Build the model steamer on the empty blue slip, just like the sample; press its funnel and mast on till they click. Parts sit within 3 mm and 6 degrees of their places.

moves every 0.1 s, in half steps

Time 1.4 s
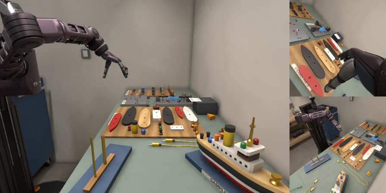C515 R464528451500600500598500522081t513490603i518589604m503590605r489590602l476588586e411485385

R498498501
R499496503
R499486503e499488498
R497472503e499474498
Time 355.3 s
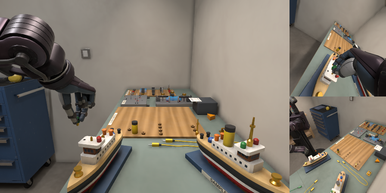C515 R458539347499600507529494595004t513531605i520550606m506545605r492535550l482534545e390498318

hold
hold
hold
hold
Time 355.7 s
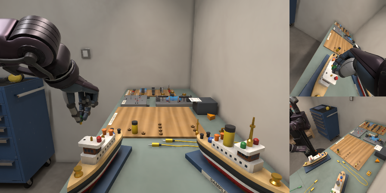C515 R459539349499600506529495595004t513531605i520550606m506545605r492535550l482534545e390498319

hold
hold
R501516504
R499530504
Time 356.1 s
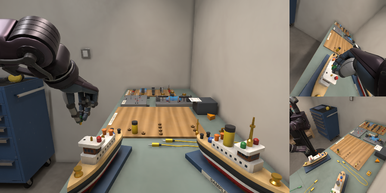C515 R459540349499600506529495595004t513531605i520550606m506545605r492535550l482534545e390499319

R501538504
R501532504498502499500
R499520504
hold
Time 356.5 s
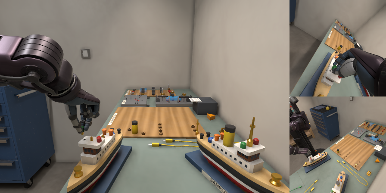C515 R459546349499600505530495595004t513531605i520550606m506545605r492535550l482534545e390501318

hold
hold
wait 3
R501508502
R504514501501500498500
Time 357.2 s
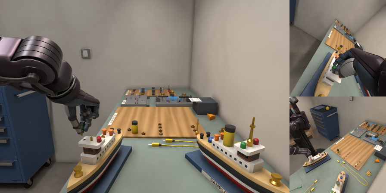C515 R459547349499600505530495595004t513531605i520550606m506545605r492535550l482534545e390501318

R504512501t502506498i499493498
hold
hold
R499500504
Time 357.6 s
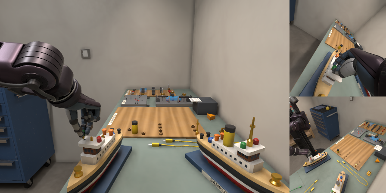C515 R460549349500600506530495595004t513531605i521550606m506545605r492535550l482534545e390502318

hold
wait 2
R499502504
R501504504
R501504504
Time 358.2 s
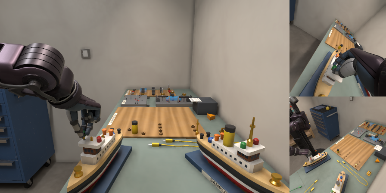C515 R460549349500600506530495595004t513531605i521550606m506545605r492535550l482534545e390502318

R503504505
R501504504
R501504504
R499504504
